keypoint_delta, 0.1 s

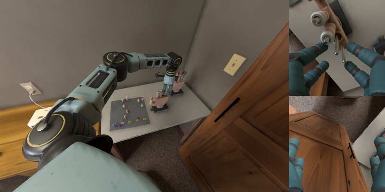R 364 47 66, 0 100 0, -78 0 63, 112, tips 19 -66 131, 19 66 131, -19 66 131, -19 -66 131. L 155 452 492, 1 100 -1, 24 1 97, 26, tips 18 21 131, 19 -21 131, -19 -21 131, -19 21 131. Base. Head 39 46. Camera 652, 0 72 70, 100 0 0

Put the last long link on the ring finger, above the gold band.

R500500499500500501500500501 L499449499500499505499499496t500499500i500500500m500500500r500500500 B500500500 E499500
